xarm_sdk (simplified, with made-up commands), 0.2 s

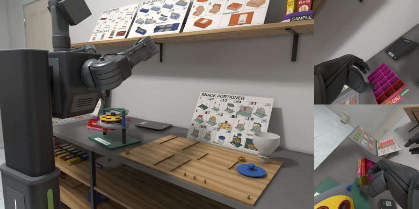R 446 175 207, 0 0 -100, 43 90 0, 13, tips 11 22 104, 12 57 105, 6 38 52, -8 36 47, -18 35 43. L 563 278 332, 0 0 -100, -100 0 0, 32, tips 12 -17 105, 20 -62 106, 5 -61 105, -8 -34 55, -18 -33 50. Base. Camera -536 -783 420, 85 51 -16, 52 -86 1
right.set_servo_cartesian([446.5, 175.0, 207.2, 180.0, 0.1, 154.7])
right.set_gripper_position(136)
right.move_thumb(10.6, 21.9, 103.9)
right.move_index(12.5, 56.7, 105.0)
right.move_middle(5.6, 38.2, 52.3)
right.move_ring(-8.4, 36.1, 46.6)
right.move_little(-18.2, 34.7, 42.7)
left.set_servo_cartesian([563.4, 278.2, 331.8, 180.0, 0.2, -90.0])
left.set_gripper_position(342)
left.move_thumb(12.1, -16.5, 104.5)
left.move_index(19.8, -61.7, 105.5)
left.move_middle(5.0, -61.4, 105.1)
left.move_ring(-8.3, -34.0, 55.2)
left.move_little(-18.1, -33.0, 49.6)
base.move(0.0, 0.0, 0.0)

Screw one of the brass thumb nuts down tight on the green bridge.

right.set_servo_cartesian([446.1, 175.2, 208.5, 180.0, 0.0, 154.3])
right.set_gripper_position(0)
right.move_thumb(9.8, 21.8, 103.9)
right.move_index(12.4, 57.7, 105.0)
right.move_middle(5.6, 38.2, 52.2)
right.move_ring(-8.5, 36.3, 46.3)
right.move_little(-17.9, 34.7, 42.7)
left.set_servo_cartesian([563.2, 278.3, 332.1, 180.1, 0.2, -90.0])
left.set_gripper_position(339)
left.move_thumb(12.2, -16.5, 104.5)
left.move_middle(5.0, -61.1, 105.0)
left.move_ring(-8.4, -34.0, 55.1)
left.move_little(-17.9, -33.1, 49.3)
base.move(0.1, 0.1, 0.0)
